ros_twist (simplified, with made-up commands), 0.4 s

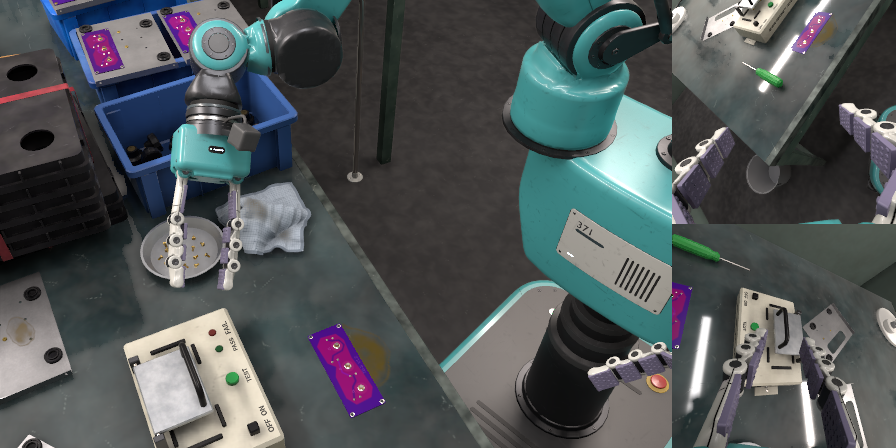R 621 -288 957, 60 53 -60, 79 -51 35, 41. L 457 123 934, 48 -57 -66, -86 -45 -24, 116. Camera 861 157 1568, -48 -47 -74, -71 71 1

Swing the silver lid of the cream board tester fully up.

right_twist: {linear: {x: 0.105, y: 0.075, z: -0.098}, angular: {x: -0.14, y: -0.07, z: 0.33}}
right_gripper: {position: 0.038}
left_twist: {linear: {x: 0.001, y: 0.000, z: -0.001}, angular: {x: 0.00, y: 0.00, z: 0.00}}
left_gripper: {position: 0.116}
